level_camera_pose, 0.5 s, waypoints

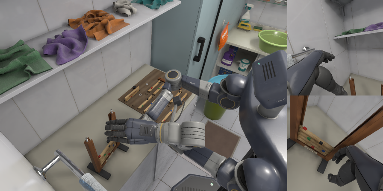R -94 935 588, -1 100 -2, -87 0 50, 39, tips 15 20 125, 24 74 125, 7 73 125, -10 41 65, -21 39 58. L -65 532 379, -55 71 44, 83 52 20, 96, tips 15 12 123, 21 -106 124, 4 -106 125, -13 -107 122, -28 -104 102. Base. Camera 1852, 0 70 71, 100 0 0
R477734397499600498413500550039t500500500i500500500m500500500r500500500l500500500 L484633345445571544583552520096t500500500i500500500m500500500r500500500l500500500 B500500500

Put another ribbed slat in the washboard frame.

R509742434500600499417500556039i500500501m500499500r500500501l500500501
